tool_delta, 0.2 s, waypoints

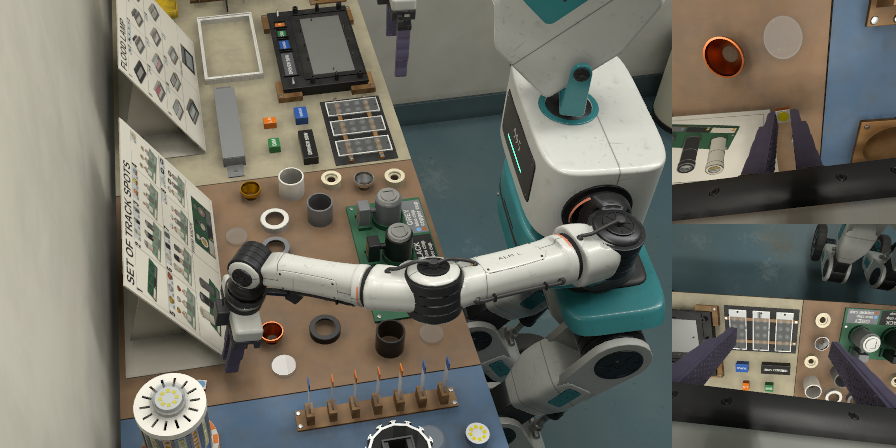R 122 1155 1549, 0 100 0, 9 0 -100, 128. L -194 1380 933, -21 98 -5, 25 1 -97, 18. Base. Camera 1422, 0 74 68, 100 0 0

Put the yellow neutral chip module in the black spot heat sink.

R500500500 L530481463500500501494 B500500500
